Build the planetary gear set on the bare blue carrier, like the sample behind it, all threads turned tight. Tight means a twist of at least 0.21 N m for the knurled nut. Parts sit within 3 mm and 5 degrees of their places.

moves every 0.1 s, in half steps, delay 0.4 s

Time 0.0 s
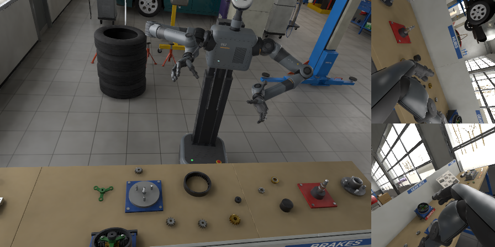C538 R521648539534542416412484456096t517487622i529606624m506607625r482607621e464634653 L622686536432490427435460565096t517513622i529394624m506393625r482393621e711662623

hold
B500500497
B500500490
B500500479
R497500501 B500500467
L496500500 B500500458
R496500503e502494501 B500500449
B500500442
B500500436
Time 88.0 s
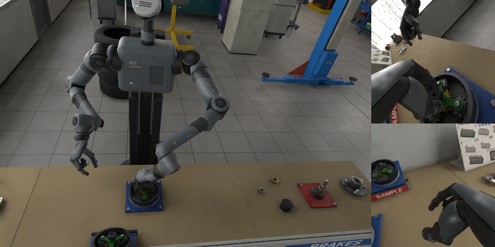C538 R420730443555579473447508416023t517519624i526573625m506544575r487541567e369694560 L486738433499600500600501490023t518473623i525433625m506435624r486457556e559662495

L492500498t500501500i500498500
L485500494t500501500i500498500m500498500
L480500492t500500499i500497500m500497500
L474500489t499501499i501494500m500494500r500501502
L472500485500492500500t499505499i501489500m500489501r500501505
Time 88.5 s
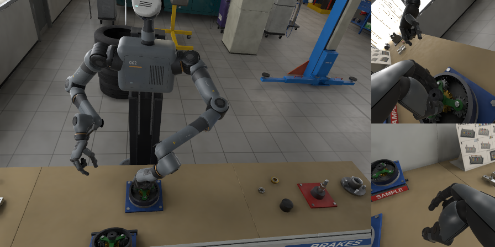C538 R420730443555579473447508416023t517519624i526573625m506544575r487541567e369694560 L486738433500600500600500490026t517476624i525433625m506434624r486457556e559662495

L470500484500484500500t499503500m500490501r500501505
L467500490499482502500m500493501r500501505
L466500496499480502500t501497500r500501505
L468500510500480500500t502494500r500501505
L475500523502480501500t504492500m500499500
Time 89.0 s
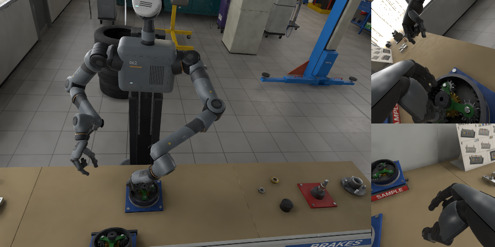C538 R420730443555579473447508416023t517519624i526573625m506544575r487541567e369694560 L481738429501600501600499495049t516489623i526423625m506425624r487458559e555662493

L492500532502478501500t506493500
L507502538502478501500t510494501
L525502531501478498500t510501501
R504498502 L541504512501476498500t506506501
L544504489500478500500t502509501
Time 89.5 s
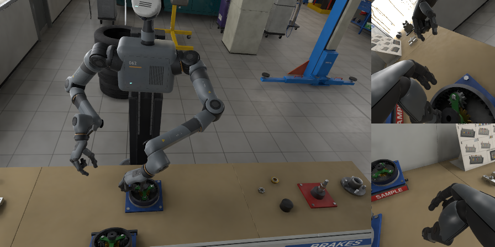C538 R420731443555579473447509416023t517519624i526573625m506544575r487541567e369694560 L473738429500600500599500512050t509486623i527420625m506420625r487460566e554663492

L540506471500478500500t498511501
L524504458500478500500t496511501
L511502449498480499500t493508500
R499500497 L487500455498482499500t493500500
L473500470500482500500t494494500
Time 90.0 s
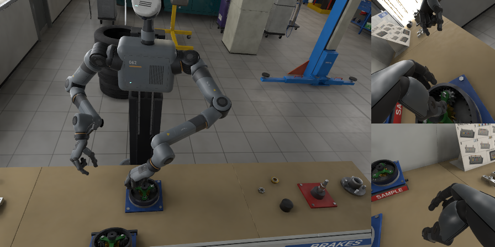C538 R420730443555579472447508416023t517519624i526573625m506544575r487541567e369694560 L479738434500600501595500531044t526481623i527420625m506420625r487459566e563662497

R495502502 L463500492500480500500t493490500
L463500510500480500500t496486500
L473498526499480502500t502485500
R499498502 L489500535499478502500t507488500
L505500539501478503500t513492501
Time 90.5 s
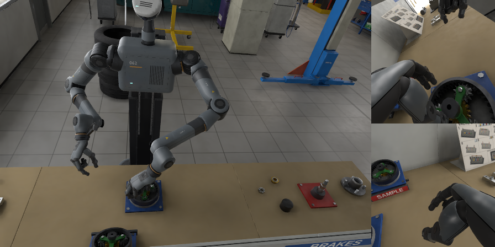C538 R420730443555579473447508416023t517519624i526573625m506544575r487541567e369694559 L479738424501600501587499548062t515498623i527420625m506420625r487459566e560663496

L523500534502476501500t514502502
R503498504 L543504513501476498500t508508502
L548504494501476498500t504515502
R506500497 L548506473501478498500t498518502
L542506459499478497500t492520502
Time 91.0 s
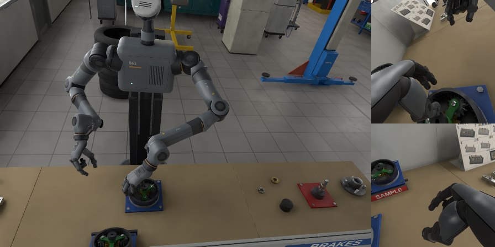C538 R419731443555579473446508416023t517519624i526573625m506544575r487541567e369694560 L476738429499600500578500563036t515473621i527420625m506420625r487459566e562667499

L529508452499478497500t486520502
R506500497 L520510454500478496500t480518501e480504487
L510510464498480495500t476513500
L503508477497482496500t474507499
L502508496497482496500t474501499
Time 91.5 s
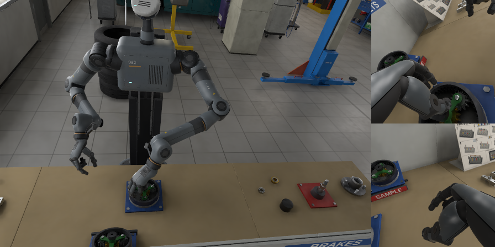C538 R419730444556578472446508416023t517519624i526573625m506544575r487541567e370695560 L480737427498600501564500577046t535482623i527420625m506420625r487459566e564670503

R503500499 L507506513497482496500t476496498
R500500500 L518506521499484497500t479494498
R500500500 L529508522499484497500t483496498
L545506514499484497500t486499499
L557506503499482497500t488501499
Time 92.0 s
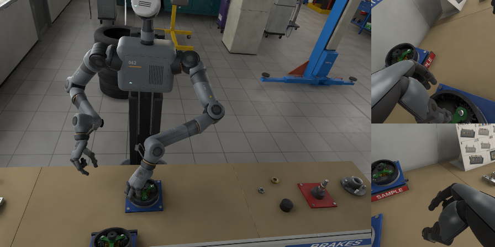C538 R420730443556578473447508416023t517519624i526573625m506544575r487541567e370695559 L477738424499600501546500589060t523496624i527420625m506420625r487459566e558675502

L558504483499482497500t489497499
L540502471500482500500t496493499
R496502498 L518504469500482500500t507496501
L500500469501482498500t511498501
L483498476501480498500t510499501
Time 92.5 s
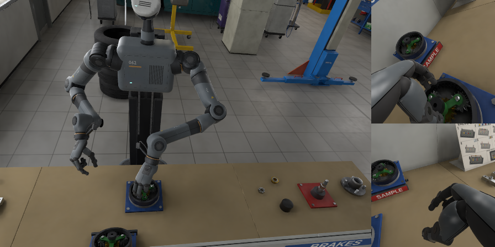C538 R420730443556578473447508416023t517519624i526573625m506544575r487541567e369694560 L484738428500600500529500596056t506492622i527420625m506420625r487459566e562679507

L476500485498480499500t506499501
L470500500497480501500t507499501e470510489
L468500517499480502500t508501501
L478502534500480500500t508505501
L496504543501478498500t506510501
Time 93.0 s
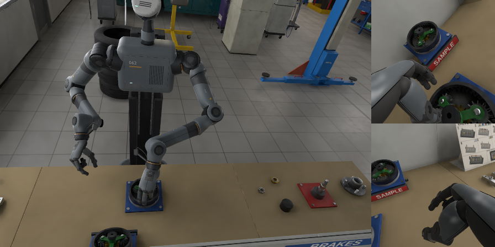C538 R420730443555579473447508416023t517519624i526573625m506544575r487541567e369694560 L487739420501600501512499599050t511486623i527420625m506420625r487459566e558680505

R504498502 L520504540500478500500t502513501
L539504529500480500500t498513500
L550504512501480498500t496510500
R503500499 L550504495501480498500t493504500
R503500499 L538502479500480500500t492498500
